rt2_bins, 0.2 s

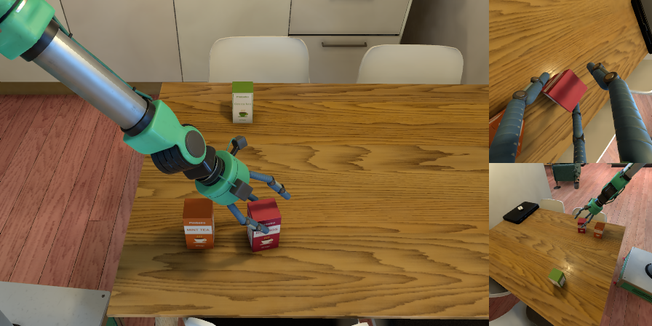R 774 205 866, 58 23 -78, 74 25 62, 90. Camera 775 -425 1640, -6 70 -71, 100 9 1

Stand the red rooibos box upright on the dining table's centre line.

0 128 128 128 128 128 128 76
